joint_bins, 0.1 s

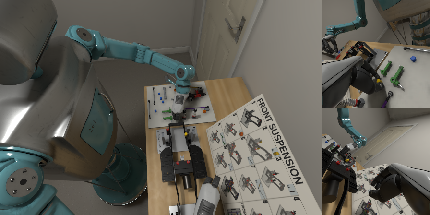R joints 29 31 -2 98 88 -70 -59, 529 -206 146, 35 44 -82, 29 78 55, 12, tips 15 33 124, 21 60 125, 4 60 125. L joints 48 36 -50 96 85 -79 -59, 430 130 26, 0 0 -100, 19 98 0, 4, tips 15 -33 124, 16 -61 126, 6 -44 74. Torso joints 324. Base. Camera 405 -289 732, -6 55 -83, 100 3 -6

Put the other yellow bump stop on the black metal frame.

128 128 128 128 128 128 128 32 128 128 128 128 128 128 128 128 128 128 128 128 128 128 128 128 0 128 127 128 128 130 128 128 128 128 128 128 128 128
